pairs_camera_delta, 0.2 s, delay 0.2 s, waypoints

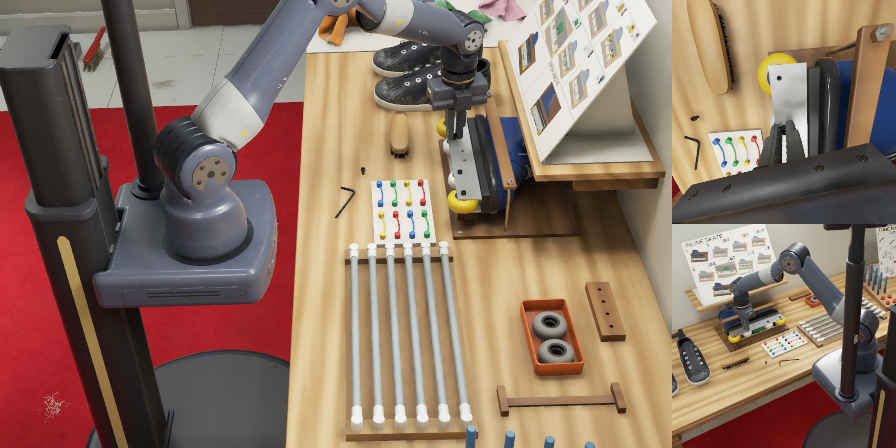R 240 -186 1873, 3 78 63, 98 -15 15, 9. Base. Camera 1144, -4 -77 -63

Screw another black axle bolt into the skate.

position x=+0 y=+3 z=+2 rotation rx=+0.3 ry=+1.7 rz=+1.0 grip=-9 | base forward=+0 left=+0 turn_left=+0.0
